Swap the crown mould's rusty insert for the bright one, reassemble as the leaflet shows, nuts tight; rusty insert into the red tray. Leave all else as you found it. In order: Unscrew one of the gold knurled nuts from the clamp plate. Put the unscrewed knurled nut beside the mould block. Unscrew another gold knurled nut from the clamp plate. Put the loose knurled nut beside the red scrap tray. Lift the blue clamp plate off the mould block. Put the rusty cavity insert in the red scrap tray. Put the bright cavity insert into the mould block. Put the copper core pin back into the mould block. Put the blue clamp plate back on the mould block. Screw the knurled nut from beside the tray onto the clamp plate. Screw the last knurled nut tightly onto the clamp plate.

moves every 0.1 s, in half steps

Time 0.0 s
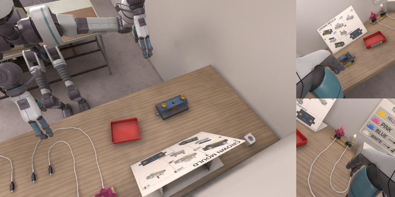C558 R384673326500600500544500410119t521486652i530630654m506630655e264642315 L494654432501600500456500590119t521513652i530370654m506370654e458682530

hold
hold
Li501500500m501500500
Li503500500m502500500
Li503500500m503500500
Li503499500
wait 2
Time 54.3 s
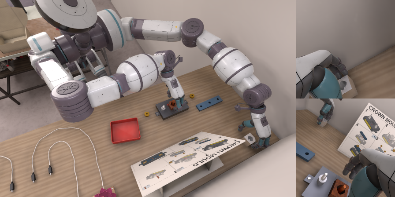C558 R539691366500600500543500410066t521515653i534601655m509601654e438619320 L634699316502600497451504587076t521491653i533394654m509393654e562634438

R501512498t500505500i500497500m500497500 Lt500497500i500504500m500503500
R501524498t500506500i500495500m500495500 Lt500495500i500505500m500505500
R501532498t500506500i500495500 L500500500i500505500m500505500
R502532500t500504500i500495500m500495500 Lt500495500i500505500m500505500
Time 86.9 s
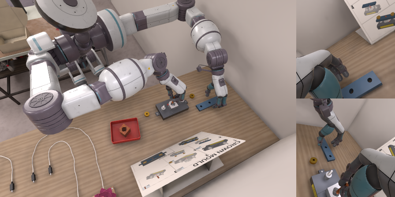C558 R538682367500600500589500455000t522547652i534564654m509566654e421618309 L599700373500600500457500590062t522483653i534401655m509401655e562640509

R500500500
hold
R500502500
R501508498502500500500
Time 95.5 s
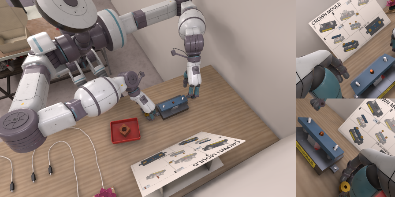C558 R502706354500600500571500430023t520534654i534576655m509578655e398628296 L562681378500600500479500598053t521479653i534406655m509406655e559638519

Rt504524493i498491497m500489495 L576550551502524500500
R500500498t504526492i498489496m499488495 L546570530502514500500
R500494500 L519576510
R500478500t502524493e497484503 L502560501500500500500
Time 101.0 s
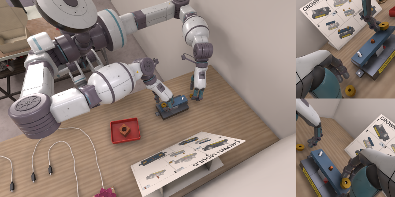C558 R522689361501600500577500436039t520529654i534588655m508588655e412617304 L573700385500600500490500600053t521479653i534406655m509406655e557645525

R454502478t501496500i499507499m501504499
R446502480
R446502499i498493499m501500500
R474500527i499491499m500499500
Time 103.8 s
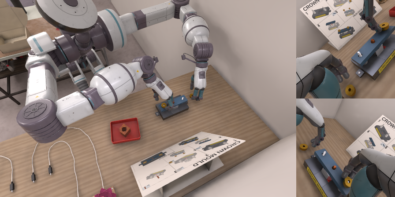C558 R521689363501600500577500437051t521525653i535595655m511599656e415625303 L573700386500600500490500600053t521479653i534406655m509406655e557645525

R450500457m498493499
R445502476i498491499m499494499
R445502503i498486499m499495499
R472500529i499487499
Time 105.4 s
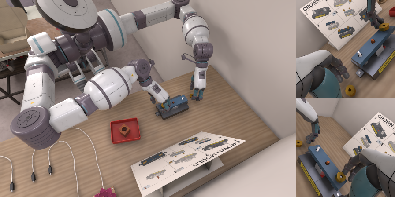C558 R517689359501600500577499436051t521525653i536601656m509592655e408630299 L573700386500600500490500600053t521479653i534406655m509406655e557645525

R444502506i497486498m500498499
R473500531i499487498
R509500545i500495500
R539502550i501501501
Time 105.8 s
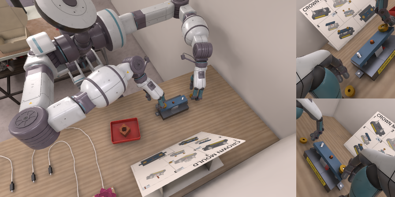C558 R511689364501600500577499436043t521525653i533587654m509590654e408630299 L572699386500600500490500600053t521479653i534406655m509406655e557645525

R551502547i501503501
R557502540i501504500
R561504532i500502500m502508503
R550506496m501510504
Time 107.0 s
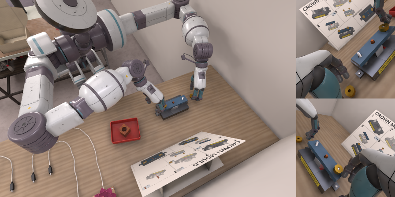C558 R510689360501600500577499436044t521525653i533589655m509589654e404634297 L573700385500600500490500600053t521479653i534406655m509406655e557645525

R497500556i500496499
R530504563i500502500m500501500
R549504558i501503501
R563502540
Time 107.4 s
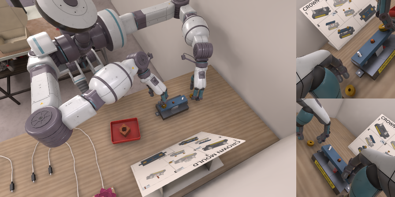C558 R517689372500600500577500436043t521525654i534590655m508587653e416634302 L573700386500600500490500600053t521479653i534406655m509406655e557645525

R570502518i500501500
R555502482m501503501
R527500452
R488498443
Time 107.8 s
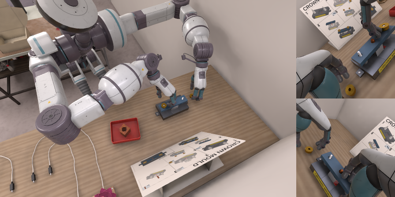C558 R526690369499600500577501436045t521525654i533590654m509590654e422636305 L573700386500600500490500600053t521479653i534406655m509406655e557645525

R461498450
R475500459
R505500468m498493499
R516500482m498494499
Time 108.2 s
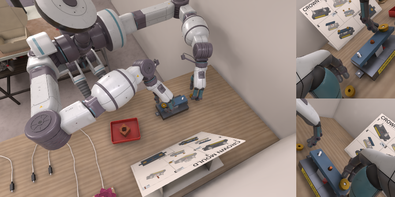C558 R523690360500600500577500436045t521525654i534591654m509591655e414638300 L573700385500600500490500600053t521479653i534406655m509406655e557645525

R509500494m499498500
Rm500501500
Rm501501500
Rt500502500m501498500
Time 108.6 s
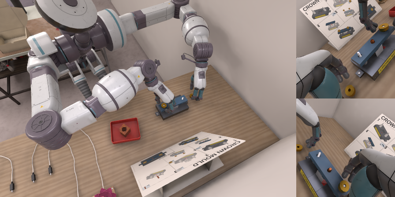C558 R524690359500600500577500436045t521525654i533590654m509590655e415638300 L573700386500600500490500600053t521479653i534406655m509406655e557645525

R502500500t500506500i500496500m500495500
R504502501m500495500
R504502501t500506500i500496500m500495500
Rt500505500i500496500m500495500
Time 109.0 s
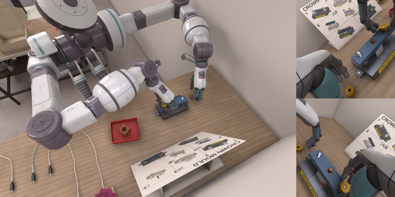C558 R525690359500600500577500436033t521532654i533586654m509584655e415638301 L573700386500600500490500600053t521479653i534406655m509406655e557645525

Rt500505500i500496500m500495500
Rt500505500i500496500m500495500
Rt500505500i500496500m500495500
Rt500500499i500496500m500495500
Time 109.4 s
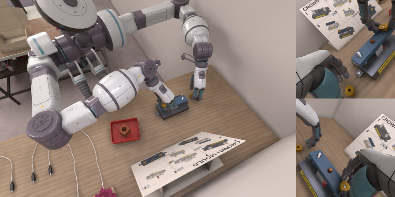C558 R525690359500600500577500436024t521536654i533581654m509579655e415638301 L573700386500600500490500600053t521479653i534406655m509406655e557645525

Ri500496500m500500499
Ri500496500m500500499
Ri500496500
Rt501510498i500497499m500494498
R500500500500510500500t502518496i499494498m499490497
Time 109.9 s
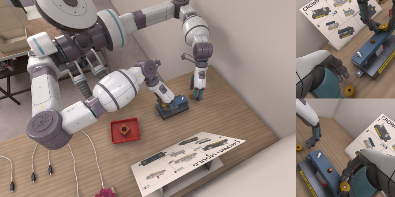C558 R525690359500600500576500435021t522536653i534578655m509577654e415638301 L573700386500600500490500600053t521479653i534406655m509406655e557645525

R500500500500522500500t501516496m499491497e519486512
R500498500500534500500t502518495i498492497m499492497
R500498500500544500500t503521494i498490497m500491497
R500498500498552500500t505524492i498489496m500489495e546482528
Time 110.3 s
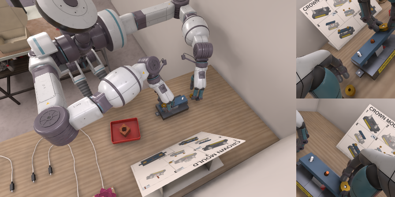C558 R525690359501600501556500417018t518538652i534577654m509576654e421637304 L573700386500600500490500600053t521479653i534406655m509406655e557646525

R500498500498556500500t507527491i498488496m500488495e548450538
R500498500499556502500t508530489i497487495m499486493e544426545
R500498498499554502500t510529490e539418548
R498498499498544500500e528438538
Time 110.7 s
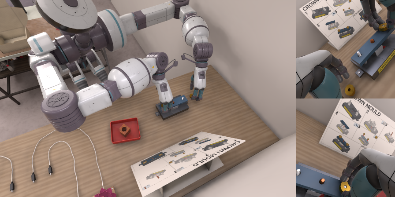C558 R525690359500600500520500402017t515538652i533576654m509576654e430624312 L573700386500600500490500600053t521479653i534406655m509406655e557646525

R498496499500530500500t513529490e519458528
R500498498500522502500e516470523
R500498500500520500500e513472521
R500498500498520500500t515530489m499487495e513474521
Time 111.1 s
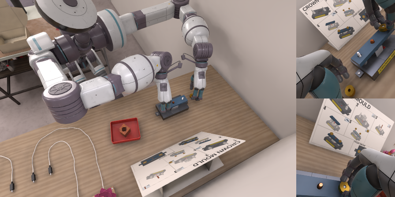C558 R524690359501600500504500400016t514539652i533576653m509574653e433617317 L573700386500600500490500600053t521479653i534406655m509406655e557646525

R502496500500520500500e513482518
R504496499500520500500
R504498499500520500500t517529489i498486495e514492515
R504498499500520500500
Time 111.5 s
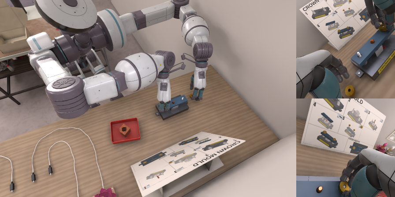C558 R524690359501600500491500400015t514540652i534576654m509573653e436614321 L573700386500600500490500600053t521479653i534406655m509406655e557646525

R504496499500520500500e513482519
R503498497500520500500t519529489i496486495e511478520
R503498497500520500500e514478523
R500500500500500500500e500500500
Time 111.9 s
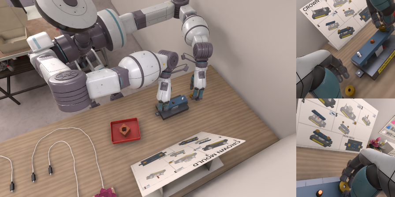C558 R524690360500600500479500402015t514540651i534577654m509573653e438610324 L573700386500600500490500600053t521479653i534406655m509406655e557645525

Rt521529489i497485495
L500500498
hold
Rt520529489i496483494m499492496
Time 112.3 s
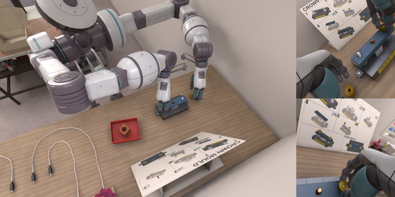C558 R524690360501600499483499401014t516540652i535577654m508571653e437611323 L573700386500600500490500600053t521479653i534406655m509406655e557645525

Rt516528490i496484494 Lt500499500i500501500m500501500
Rt510514497i498492498m500496499 L501506498t500495500i500504500m500504500
Rt501500500i501500500m501501500 L501516496t500494500i500505500m500505500
R504498499t500499500i500501500 L501524496i500505500m500505500
Rm500501500 L501526496t500496500i500506500m500505500
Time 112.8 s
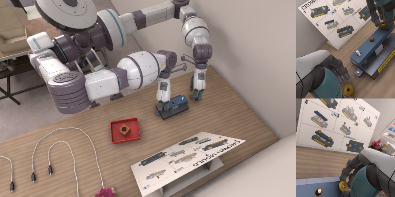C558 R524690359501600500483500402017t515538652i536578654m509572653e437611323 L573702385500600500490500600043t521473653i534411655m509410655e557645524

Rt502500500i499501500m500501500 L501522498t500497500i500506500m500505500
R502498500t502500500i500502500m500502500 L500516500t500496500i500506500m500505500
R502490500t503496500i500506500m500507500 L500508500t500496500i500506500m500505500
R502478500t506491500i499510500m500515501 Lt500496500i500506500m500505500
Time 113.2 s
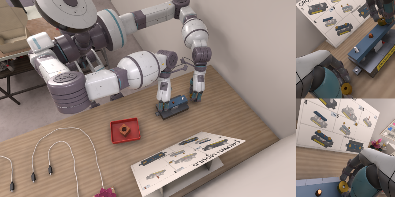C558 R524689359501600500482500402022t515536652i535581654m509575653e437611323 L573706385500600500490500600032t522469653i534418655m509417655e557646524

R498456499500496500500t507487500i499511500m500517501 L500500500t500496500i500506500m500505500
R493430498500492500500t504488501i499511500m500514501 Lt500496500i500506500m500505500
R479434491500476500500t501493501e453460485 Lt500496500i500506500m500505500
R463464482500454502500i500503501e426472460 Lt499500500i500501500m500505500
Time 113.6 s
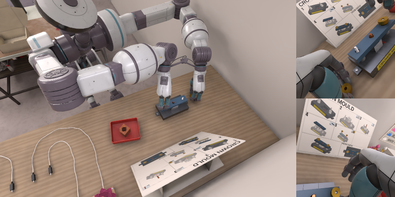C558 R522677358501600499490499400052t521522653i534595654m509593654e432604322 L573706385500600500490500600022t522466653i534424655m509423655e557646524

R451488475500440502500i500499500e407492440 Lt500499500i500503499m500501500
R448498472502436500500i500499500e395504433 Lt501489498i499507498m500504498
R450500473502436500500e391512434 Lt502480495i498510497m500507497
R449502476502436500500e390524438
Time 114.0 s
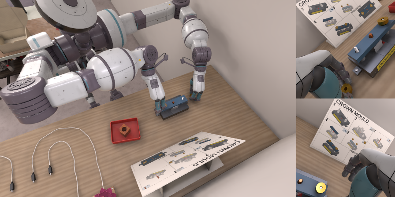C558 R512676353500600500536500407052t521521653i534594654m509594654e411604310 L573706385500600500490500600020t521465654i534426655m509424654e557646524

R449502476502436500500e383528442 Lt502481495i498510497m499508497
R448502474502436500500 Lt502482495i498511497
R453500475502440500500 L500498500
R460502479502450500500 L500496500
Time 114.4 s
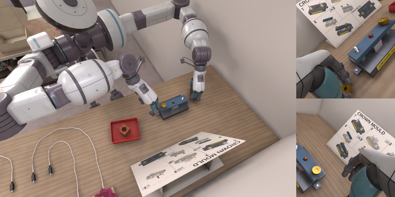C558 R502676349500600500570500429052t521521653i534594654m509594654e387611299 L573706385500600500490500600019t521464653i534426655m509425654e557646524

R471502484502462500500 L500486500
R481502490502474501500e450514488 L502472501
R490500494e474502496 L502450501
R496500499500496500500e491504498 L500428500t502481495
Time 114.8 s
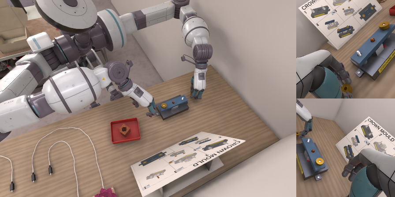C558 R497676345500600500586500449052t521521653i534594654m509594654e376615296 L573700385500600500490500600019t521464653i534426655m508425654e557645524

L492418494500486500500t502479494i498513496m500509496
L480424484500464500500t503477493i498514495m500510496
L470446477502446500500t503475492m500511495
L465474474502436500500
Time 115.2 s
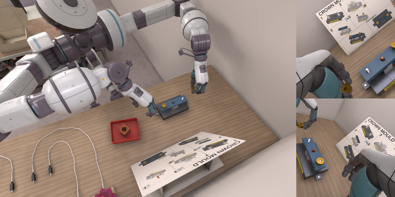C558 R496676346500600500586500450052t521521653i534594654m509594654e375615295 L569685382499600500467500595018t521464653i535427655m509425654e557640522

L462496472501432498500e515468453
L460504471501430498500e520462438
L459506469501430498500e522454421
L461504468501430498500
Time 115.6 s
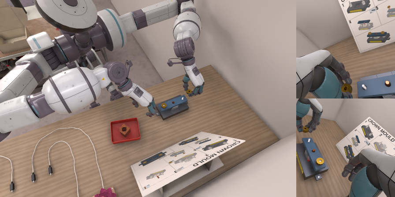C558 R497676346500600500586500450052t521521653i534594654m509594654e376615296 L561684376499600500425500566018t521464653i535427655m509425654e561632510

L462506472502436500500
L468504477502446500500
L478504485502460500500
L485502491502474500500
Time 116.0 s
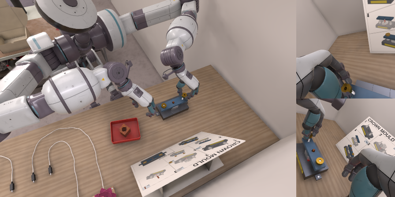C558 R496676345500600500586500449052t521521653i534594654m509594654e376615295 L555685372499600499406500534018t521464653i535427655m509425654e563623492

L493502496502486500500t504476492
hold
hold
L498500500502500500500
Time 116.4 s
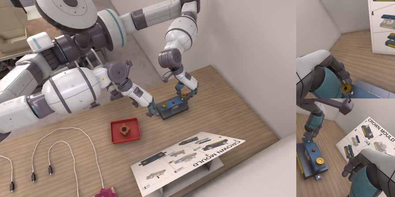C558 R496676346500600500586500450052t521521653i534594654m509594654e376615295 L554685371500600500403500525018t521464653i535426655m509425654e563621489

Le503508495
L500500498
hold
hold
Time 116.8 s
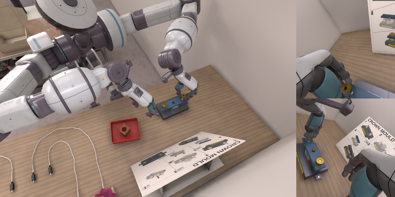C558 R496676346500600500586500449052t521521653i534594654m509594654e375615295 L554685371500600500403500525018t521464653i535426655m509425654e563622488

L502502500
L503504497
L501508498
L500512498t505476493i497514495
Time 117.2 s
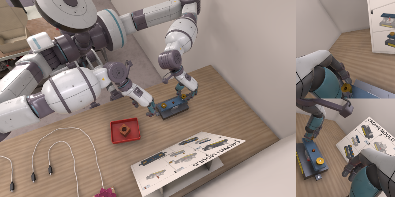C558 R496676346500600500586500449052t521521653i534594654m509594654e375615295 L554687370500600500403500525018t521464653i535426655m509425654e563622488

L500512500
L500510500
L500508500
L500506500500502500500
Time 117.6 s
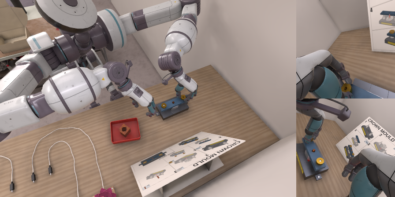C558 R496676346500600500586500450052t521521653i534594654m509594654e375615295 L554689371500600500403500525018t522464653i535427655m509425654e564623488

L500502498500512500500
L500502498500526500500
L500502498498540500500
L500502498498554500500
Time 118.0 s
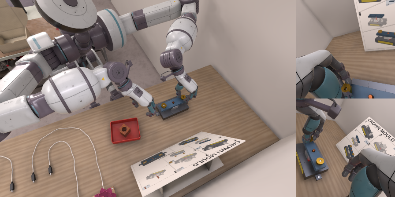C558 R496676346500600500586500450052t521521653i534594654m509594654e375615295 L554689371500600500409500542018t522464653i535427655m509425654e563625493

L500500498498564500500
L500500498498570500500
L500502500499574502500e491542558
L500502500499574502500
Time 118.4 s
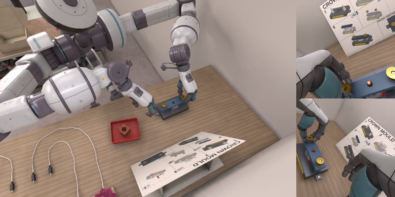C558 R496676346500600500586500449052t521521653i534594654m509594654e375615295 L554689370500600501447499585018t522464653i535427655m509426654e562632506

L500502500499572502500
L500500500498570500500
L500500500498562500500
L500500500499548502500t503475492m499509496
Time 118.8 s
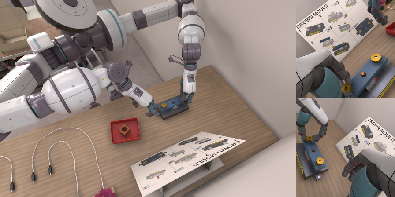C558 R496676346500600500586500449052t521521653i534594654m509594654e375615295 L554689370501600500488500599018t523464653i535427655m509426654e561635511

L500500500499526502500
hold
hold
L500500500502500500500t502481495i497510497m500507498
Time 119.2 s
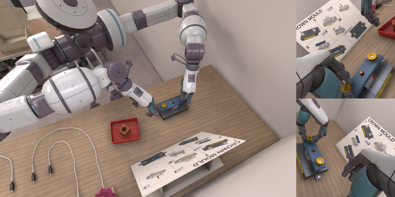C558 R496676346500600500586500449052t521521653i534594654m509594654e375615295 L554689370500600499499501600018t523464653i535427655m509426654e561636511

Lt500493499i499504499m500502499
L500498502t500501500i500500499m500500499
Li500500499m500499500
Lt500501500i500500499
Li499500500m500499500
L499498504t500503499i500498500m500497499
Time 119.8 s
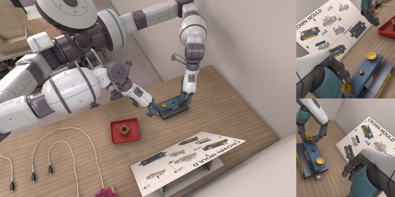C558 R496676346500600500586500449052t521521653i534594654m509594654e375615295 L554689371500600500499500600022t523467654i535424655m509423655e561636511

L497498521t500505500i499492500m500492500
L493500537t499508500i500486499m500488499
R500498502 L471500532t499508500i499485498m500487499
L450500523t499505500i498491498m501493498
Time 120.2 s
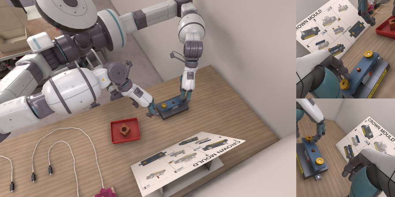C558 R497676345500600500586500449052t521521653i534594654m509594654e375615295 L552688375500600500499500600047t522474653i535409654m508403655e560638516

L449500529t499501500i498497499m501502498
L469502541i499503501m501508498
L507502537i500505501m500509499
L543500523t500499500m500508499
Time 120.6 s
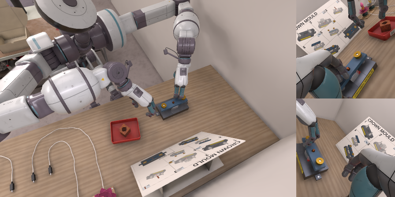C558 R496676346500600500586500450052t521521653i534594654m509594654e375615295 L546688382501600500500500600048t521475653i533408654m510406653e557640522

L563502505m499506500
L574504490m498502501
L569510481m499497503
L562506475m499497502
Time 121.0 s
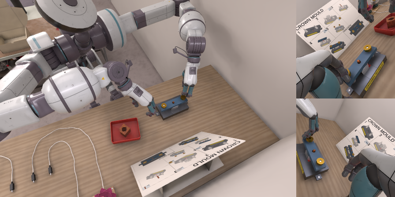C558 R496676346500600500586500450052t521521653i534594654m509594654e376615296 L559688382500600499500501600038t521474653i533419653m509412654e557640522

L527506467i501489502m500498501
L485504465i501491502
L456500480i500498500m500499500
L439498494m500499500
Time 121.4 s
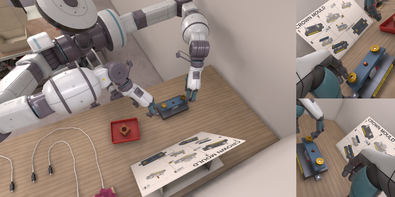C558 R497676345500600500586500449052t521521653i534594654m509594654e376615295 L559689375500600500499500600046t522474653i533404655m509410654e559637516

L431500505i501505499
L435500512i501508499
L445502528i500505500m501507499
L469502543i500501500m501511498
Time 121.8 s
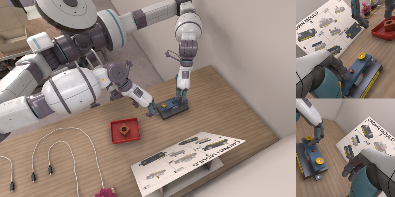C558 R496676345500600500586500449052t521521653i534594654m509594654e375615295 L546689378501600500499500600048t521474653i534410654m509402656e559637518

L510500539m500511498
L545500524m500507498
L561502504m499502500
L569506489
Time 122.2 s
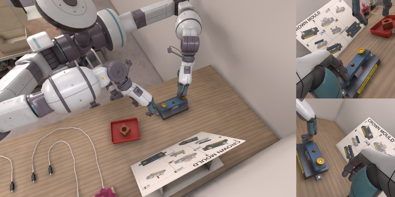C558 R496675346500600500586500450052t521521653i534594654m509594654e376615296 L552688383501600499500501600041t521474653i534410654m510417652e557640524

L568508481m499494502
L562506475m499494502
L527506469i500488503
L486502466i500490502m500499500
